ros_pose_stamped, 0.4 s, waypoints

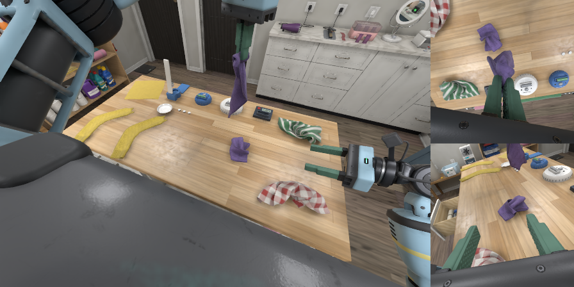R 464 -143 1017, 17 92 -34, 98 -18 -2, 68. L 554 122 1222, 1 0 -100, 42 91 0, 5. Base. Head 22 52. Camera 139 28 1384, 57 23 -79, 37 -93 0
right_pose: {position: {x: 0.4637, y: -0.1425, z: 1.0168}, orientation: {x: -0.633, y: -0.520, z: -0.436, w: 0.372}}
right_gripper: {position: 0.0683}
left_pose: {position: {x: 0.5537, y: 0.1221, z: 1.2217}, orientation: {x: 0.217, y: 0.976, z: 0.000, w: 0.005}}
left_gripper: {position: 0.0047}
base: {forward: 0.0000, left: 0.0000, turn_left: 0.000}
head: {pan: 0.384, tilt: 0.907}

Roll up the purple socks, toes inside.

left_pose: {position: {x: 0.5537, y: 0.1221, z: 1.2217}, orientation: {x: 0.218, y: 0.976, z: 0.000, w: 0.005}}
left_gripper: {position: 0.0000}
base: {forward: 0.0000, left: -0.0001, turn_left: 0.000}
